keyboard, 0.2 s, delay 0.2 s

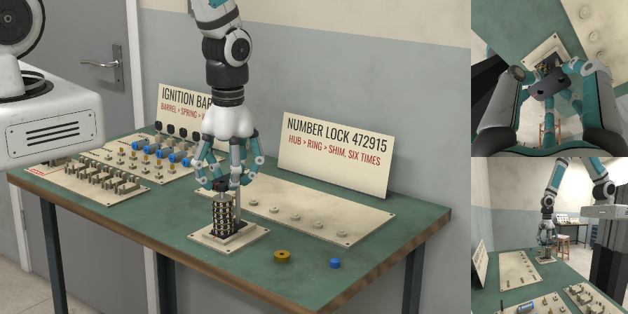R -18 475 1147, 0 100 0, 75 0 -66, 39, tips 0 -28 146, 43 -14 146, 15 22 146, -16 22 146, -43 -15 146. Base. Camera 593, -1 35 94, 100 1 0

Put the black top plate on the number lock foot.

> f6 s1 x33 thumb 0 -1 2 index 2 1 1 middle -11 2 -2 ring 11 3 -2 little -1 1 1
